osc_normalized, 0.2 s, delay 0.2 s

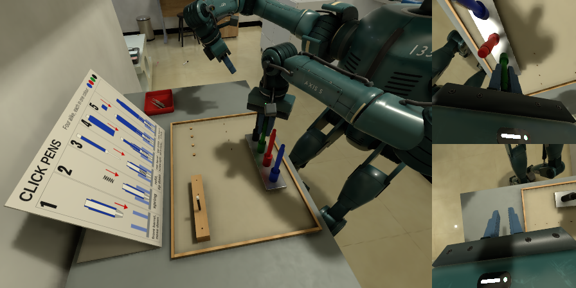R 334 -364 180, -51 14 -85, 29 96 -1, 20. L 398 -95 108, 1 0 -100, 51 -86 1, 13. Base. Camera 737 210 503, -34 -61 -72, -85 52 -3

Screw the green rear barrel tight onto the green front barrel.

[0.000, 0.000, 0.000, 0.000, 0.000, 0.000, 0.64, 0.000, 0.000, 0.000, 0.003, -0.001, -0.470, 0.85, 0.000, 0.000, 0.000]
